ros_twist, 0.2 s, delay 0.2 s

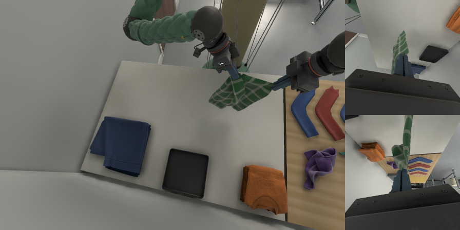R 670 -53 364, 17 56 -81, -98 0 -21, 2. L 683 89 339, 0 -41 -91, 100 0 0, 2. Base. Camera 1038 -136 881, -32 -19 -93, -21 97 -13

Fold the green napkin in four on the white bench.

right_twist: {linear: {x: 0.003, y: 0.026, z: -0.020}, angular: {x: 0.21, y: 0.08, z: 0.04}}
right_gripper: {position: 0.000}
left_twist: {linear: {x: -0.011, y: 0.023, z: 0.072}, angular: {x: 0.49, y: 0.02, z: 0.00}}
left_gripper: {position: 0.000}
cmd_vel: {linear: {x: 0.000, y: 0.000}, angular: {z: 0.00}}
